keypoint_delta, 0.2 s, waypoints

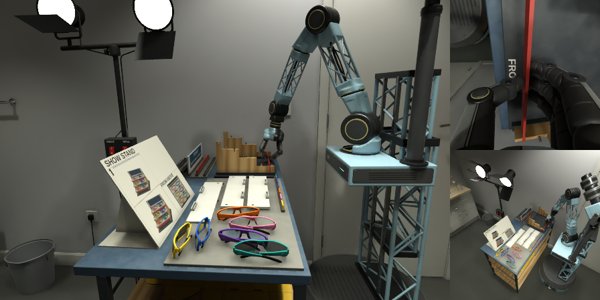R 233 394 1521, -18 98 1, -98 -18 11, 4, tips 0 -13 173, 30 15 178, 0 15 179, -30 15 178. Base. Camera 452, -1 22 98, 100 3 0

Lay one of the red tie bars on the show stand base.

R498497500509501500500500501t500498500i500501500m500501500r500501500 B500500499
